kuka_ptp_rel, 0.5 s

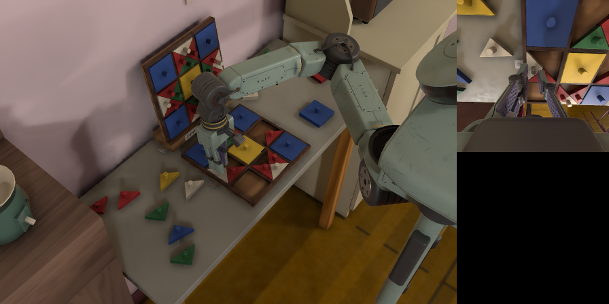R joints 43 97 -79 115 -74 97 -107, 622 116 64, -9 1 -100, 2 -100 -1, 18. Torso joints 592. Base. Camera 56 736 1133, 41 -48 -77, -77 -64 -1

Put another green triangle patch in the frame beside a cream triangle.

PTP_REL {A1 -16.28, A2 2.06, A3 -2.59, A4 -9.79, A5 -2.68, A6 -2.28, A7 5.17}
GRIP(30.0)
